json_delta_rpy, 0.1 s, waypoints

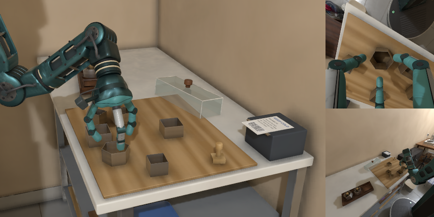R 138 -369 75, 1 -7 -100, 73 68 -4, 74, tips 0 -45 152, 39 23 152, -39 22 152. Camera -629 -808 541, 85 35 -40, 39 -92 2

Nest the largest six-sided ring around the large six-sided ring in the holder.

{"arm": {"position": {"x": 0.0, "y": 0.5, "z": -5.6}, "grip": 0.49, "thumb": {"thumb_x": 0.0, "thumb_y": 2.4, "thumb_z": 0.0}, "index": {"index_x": -1.9, "index_y": -0.9, "index_z": 0.0}, "middle": {"middle_x": 1.9, "middle_y": -0.9, "middle_z": 0.0}}}
